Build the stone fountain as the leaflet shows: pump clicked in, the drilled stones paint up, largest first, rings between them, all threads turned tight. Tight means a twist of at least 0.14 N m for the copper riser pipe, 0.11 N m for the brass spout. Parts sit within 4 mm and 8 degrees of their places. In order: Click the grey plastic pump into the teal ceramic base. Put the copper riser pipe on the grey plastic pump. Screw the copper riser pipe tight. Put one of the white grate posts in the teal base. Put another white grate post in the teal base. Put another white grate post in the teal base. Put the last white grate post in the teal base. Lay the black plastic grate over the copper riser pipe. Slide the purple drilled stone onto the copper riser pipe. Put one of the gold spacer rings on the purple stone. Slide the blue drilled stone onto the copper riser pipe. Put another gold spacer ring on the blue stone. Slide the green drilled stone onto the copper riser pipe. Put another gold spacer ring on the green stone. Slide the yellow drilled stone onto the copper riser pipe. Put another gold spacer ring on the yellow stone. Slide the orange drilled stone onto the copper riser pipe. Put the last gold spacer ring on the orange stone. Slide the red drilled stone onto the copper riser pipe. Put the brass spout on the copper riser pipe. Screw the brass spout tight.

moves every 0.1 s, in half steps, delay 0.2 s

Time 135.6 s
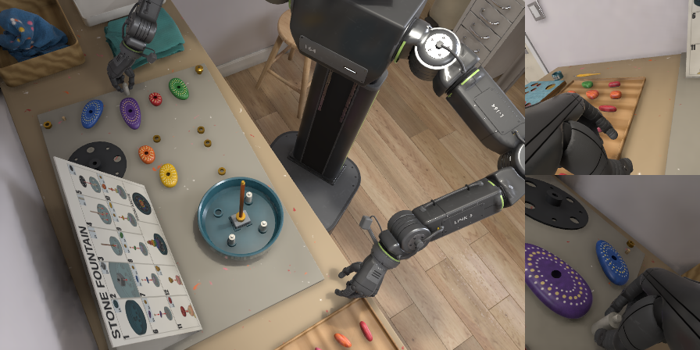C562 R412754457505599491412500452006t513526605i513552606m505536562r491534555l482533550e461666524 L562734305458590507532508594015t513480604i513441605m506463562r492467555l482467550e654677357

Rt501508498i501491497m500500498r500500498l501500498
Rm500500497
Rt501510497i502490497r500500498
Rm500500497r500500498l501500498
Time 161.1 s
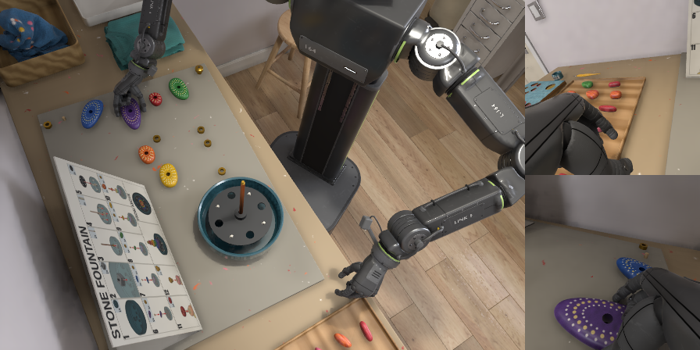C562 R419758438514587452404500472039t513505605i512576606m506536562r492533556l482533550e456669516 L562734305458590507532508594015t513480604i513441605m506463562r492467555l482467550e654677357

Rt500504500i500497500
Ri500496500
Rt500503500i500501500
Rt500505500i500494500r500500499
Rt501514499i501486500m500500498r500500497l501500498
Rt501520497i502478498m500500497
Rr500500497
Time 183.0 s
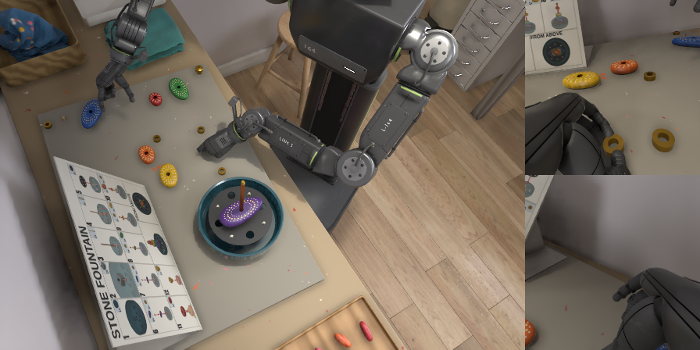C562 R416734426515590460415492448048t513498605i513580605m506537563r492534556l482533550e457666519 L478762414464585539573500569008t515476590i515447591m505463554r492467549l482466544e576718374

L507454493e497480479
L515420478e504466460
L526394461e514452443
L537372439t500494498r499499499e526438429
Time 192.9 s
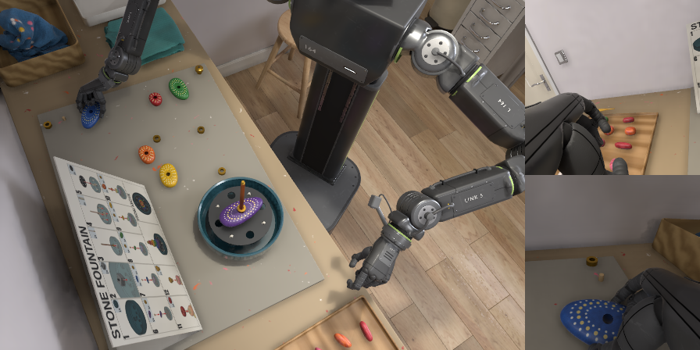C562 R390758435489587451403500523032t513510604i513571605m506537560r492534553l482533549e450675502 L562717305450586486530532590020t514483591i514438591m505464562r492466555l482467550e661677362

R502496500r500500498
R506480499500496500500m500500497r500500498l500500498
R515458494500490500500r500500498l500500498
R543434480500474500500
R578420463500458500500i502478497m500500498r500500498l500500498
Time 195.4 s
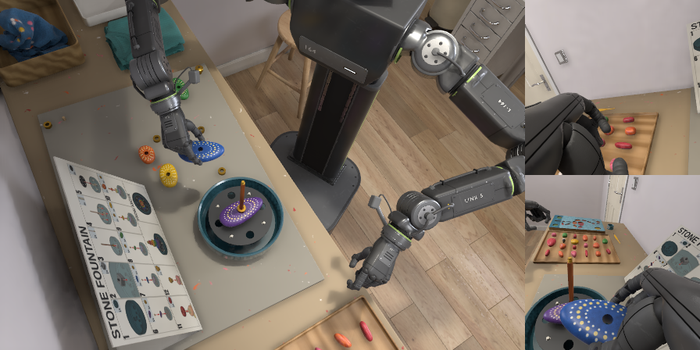C562 R484700367550587505509501400032t513510604i513571605m506538552r492535547l482535543e447665458 L562717305450586486530532590020t514483591i514438591m505464562r492466555l482467550e661677362

R587476432498450500500
R563494452498460498500
R538502473
R518502490498488500500
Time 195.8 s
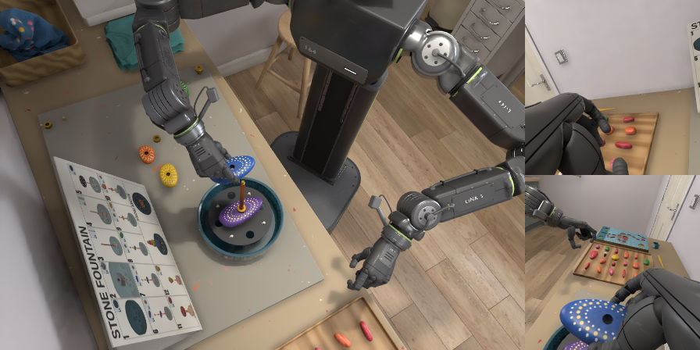C562 R501694353545587522542501409032t513510604i513571605m506538552r492535547l482535543e456665437 L563717305450586486530532590020t514483591i514438591m505464562r492466555l482467550e661677362

hold
hold
hold
hold
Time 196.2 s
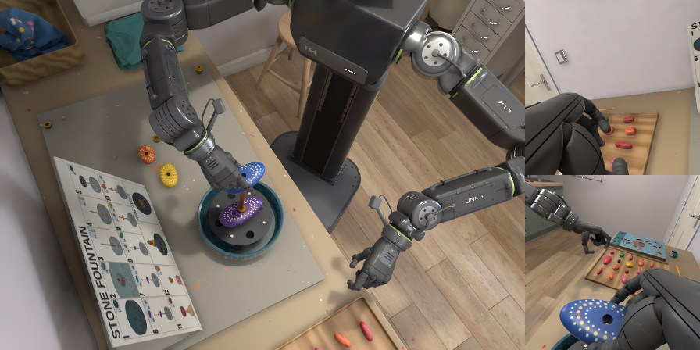C562 R504694351544586524547500412032t513510604i513571605m506538552r492535547l482535543e458665434 L563717305450586486530532590020t514483591i514438591m505464562r492466555l482467550e661677362

R500504502
R500512502
R499518504
R499524504
R499530504500498500500
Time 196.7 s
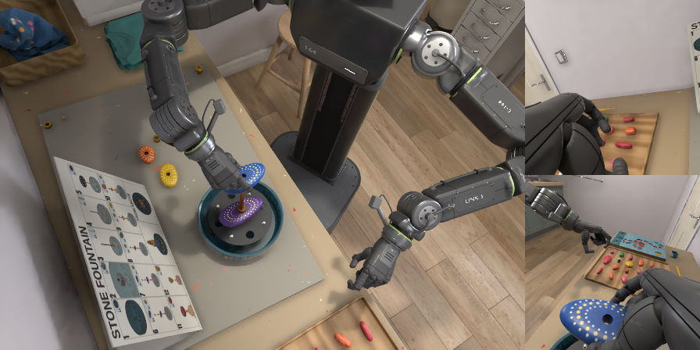C562 R504696351544587523547500412032t513510604i513571605m506538552r492535547l482535543e458666433 L563717305450586486530532590020t514483591i514438591m505464562r492466555l482467550e661677362

R499540504500494500500
R500560502500486500500
R500580502500478500500e522542475
R500600502500474500500e529552468
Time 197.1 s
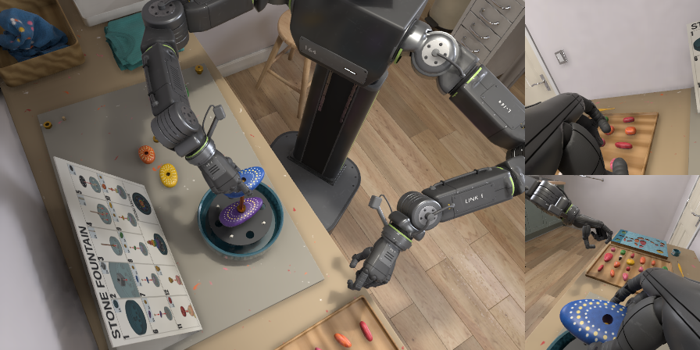C562 R504702351543587525550500413032t513510604i513571605m506538552r492535547l482535543e458670433 L563717305450586486530532590020t514483591i514438591m505464562r492466555l482467550e661677362

R502610500500470500500e537554465
R502614502500470500500e542554462
R502608502500470502500
R502590502500474502500
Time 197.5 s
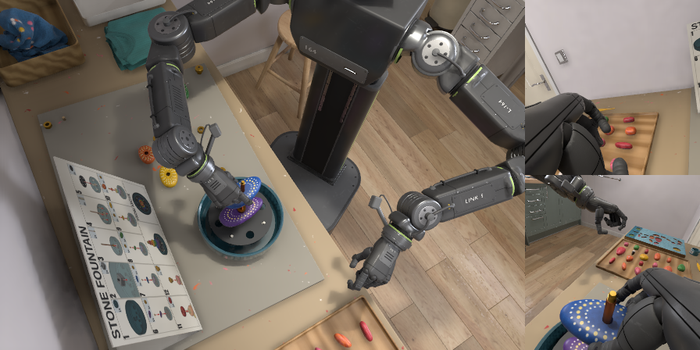C562 R504719351539586532563500422032t513510604i513571605m506538552r492535547l482535543e463678428 L563717305450586486530532590020t514483591i514438591m505464562r492466555l482467550e661677362

R501568504500480500500t501517498i500483498r500501500
R501540504498488500500t500506500i500494500
Rt500499500i500501500r500499500
Rt500499500r500499500
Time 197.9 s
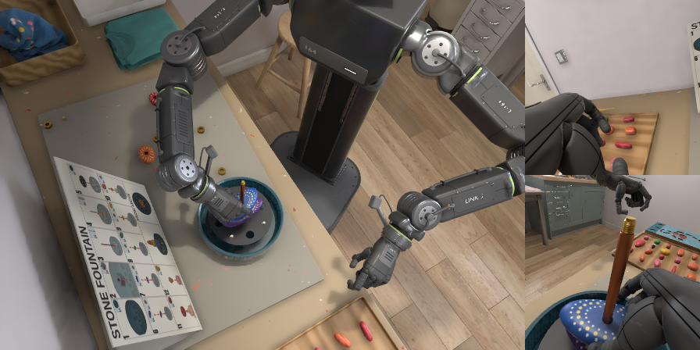C562 R504732351535586536572500430033t513509605i512571605m506538552r492536547l482535543e469684423 L563717305450586486530532590020t514483591i514438591m505464562r492466555l482467550e661677362

Rt501499500i501502500
R500500502t500498500i500502500
Rt500493500i500506500m500500502r500500501l500500501
R500500502500502500500t500491500i500507500m500499505r500500503l500499503
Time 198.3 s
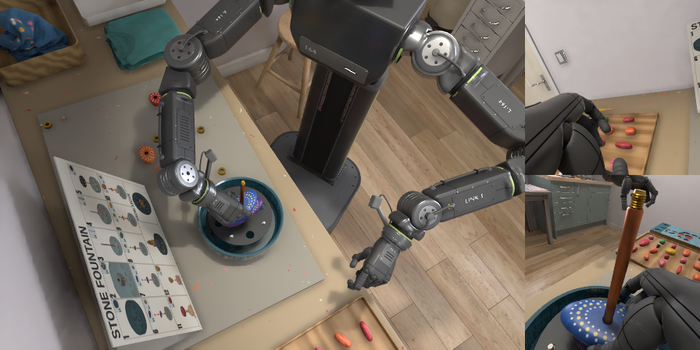C562 R504733351535587536572500431036t513507605i513573605m506538552r492535547l482535543e469685423 L563717305450586486530532590020t514483591i514438591m505464562r492466555l482467550e661677362

Rt500493500i500504500r500499503l500498505
R499498504t500497500m500500505r500499505l500499503
Rm500500505
Rr500500501l501500501
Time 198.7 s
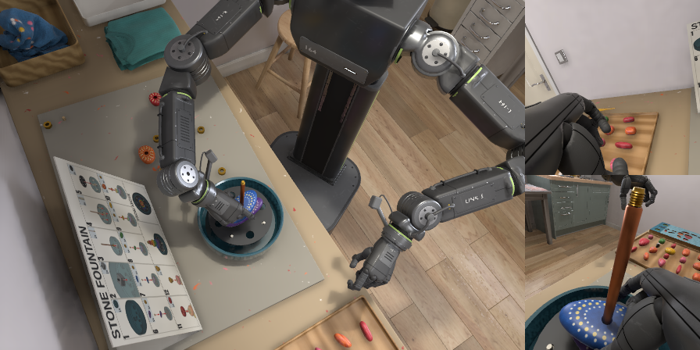C562 R504733351535587536572500431047t513499605i513579605m506537558r492534551l482533547e469685423 L563717305450586486530532590020t514483591i514438591m505464562r492466555l482467550e661677362

Rt500499500i500501500
Rt500496500i500505500l500500501
Rt500493499i500508499m500500501r500500501l500500501
Rt500493498i500507498r500500502l500500501
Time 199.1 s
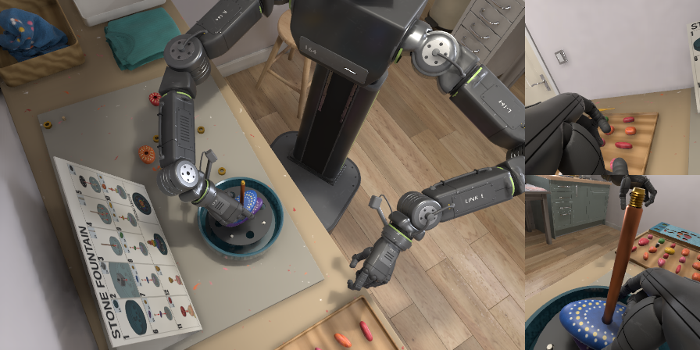C562 R504733351535587536572500430052t513496605i513583605m506537561r492534552l482533548e469685423 L563717305450586486530532590020t514483591i514438591m505464562r492466555l482467550e661677362

Rt500495499l500500501
Rr500500502l500500501
Rl500500501
hold
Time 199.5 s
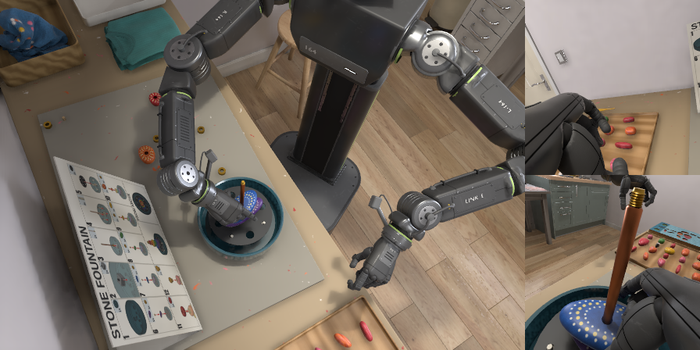C562 R504733351535587536572500430059t513490603i513585605m506537562r492534555l482533549e469685423 L563717305450586486530532590020t514483591i514438591m505464562r492466555l482467550e661677362

Rl501500501
R498496502
R487486494500504500500
R473470488500510500500t500502501i500498501
R454454497502528500500t500507501i500492496
R435442519502550500500t500510498i500489491
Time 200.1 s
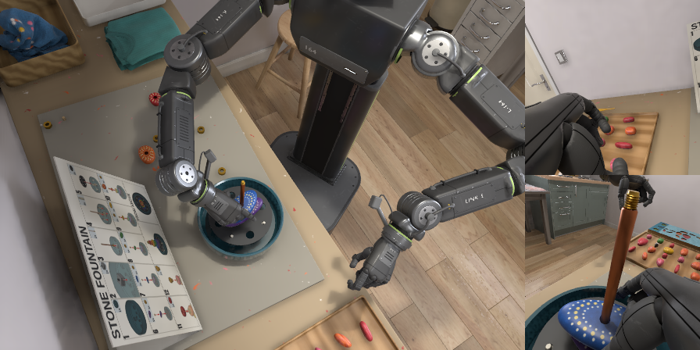C562 R502731350536586536571500429058t513490603i513585605m506537562r492534555l483533550e469684423 L563717305450586486530532590020t514483591i514438591m505464562r492466555l482467550e661677362

R418444551504568501500t500511494i500490487e400464621
R408450580502580500500i500491489
R405464602502588498500i501490494
R403480613501590496500t502497492i500497498
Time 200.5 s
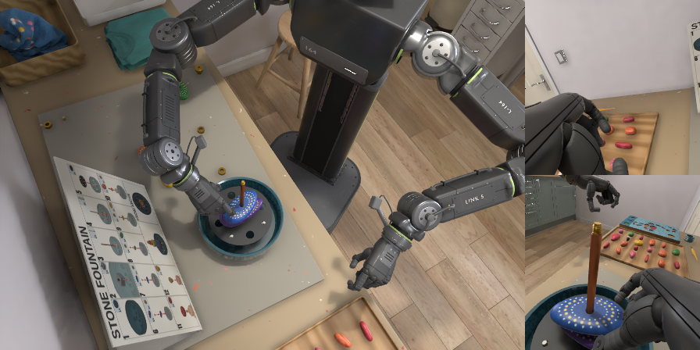C562 R489723356545587521539502408031t510509603i513568592m506537562r492534555l483533550e456679438 L562717305450586486530532590020t514483591i514438591m505464562r492466555l482467550e661677362

R404492620501590496500i500496500
R406502624499590494500t499501489i500498500
R407512628499588496500t500508493e488470682
R409522630497586495500t500501500i500498500e506476673
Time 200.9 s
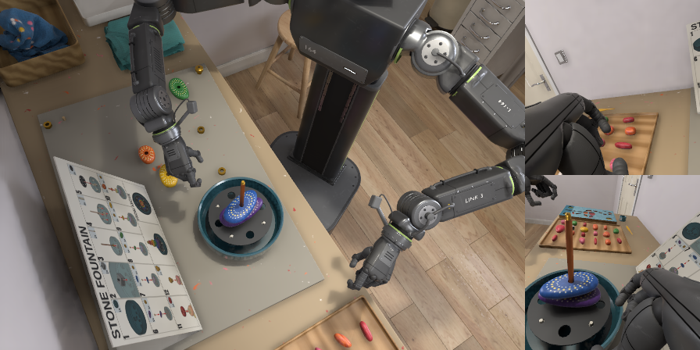C562 R473722374551586496489502401030t513508594i513563591m506537562r492534555l483533550e445673469 L563717305450586486530532590020t514483591i514438591m505464562r492466555l482467550e661677362

R411532629497580495500t500504500i501494498m500500498r500500499l500500499e520484658
R415540625497576495500t500501498i500500501m500499500r500500501l500499500e530492644
R420552622496572497500t501504497i500502500e535494622
R420560620498568500500t500502498r500500501l500500501
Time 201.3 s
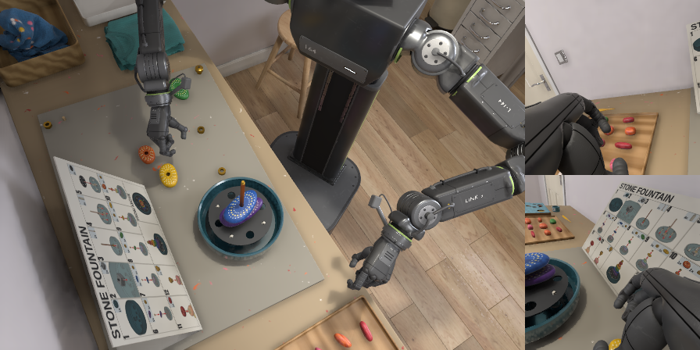C562 R460726391546585475451501413024t513512592i514559591m506537561r492534555l482533550e447670496 L563716305450586486530532590020t514483591i514438591m505464562r492466555l482467550e661677362

R423572616498562500500i500499499
R426582611500556500500t500505499i501494498m500500498r500500498l500501499
R432590597500548500500t500501500i500500501m500501500r500500499l500500499
R442594581502540500500t500501500
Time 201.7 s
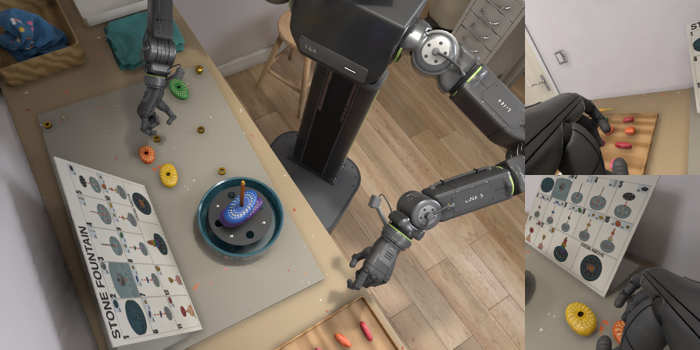C562 R445739411533584458421500438019t513516590i514559590m506536561r492534555l482533550e453669511 L563716305450586486530532590020t514483591i514438591m505464562r492466555l482467550e661677362

R460584553502528500500i499504501r500500501l500500501
R478568529502518502500
R490542511500510502500
R499522504
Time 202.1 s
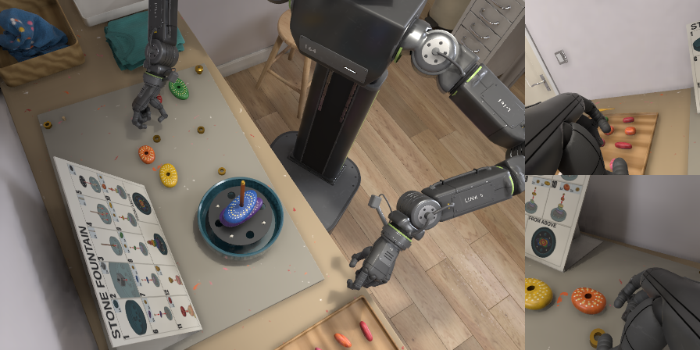C562 R439751419527585454413501450021t513516590i514563591m506537562r492534556l482533550e454671512 L562717305450586486530532590020t514483591i514438591m505464562r492466555l482467550e660677362

hold
hold
hold
hold
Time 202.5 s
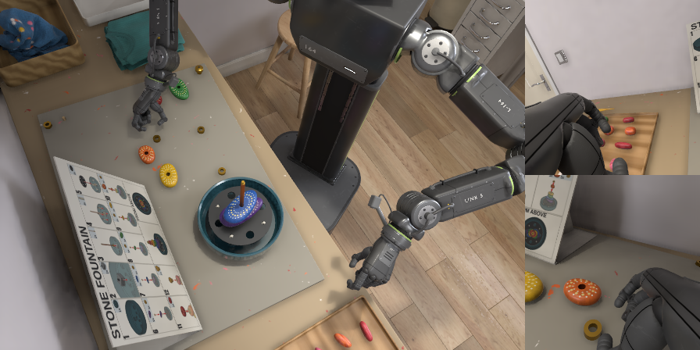C562 R438753420526585453412500452022t513516590i514563591m506537562r492534556l482533550e453672511 L562717305450586486530532590020t514483591i514438591m505464562r492466555l482467550e660677362

R503508496
R505518491
R510530485
R513536482
R513538482
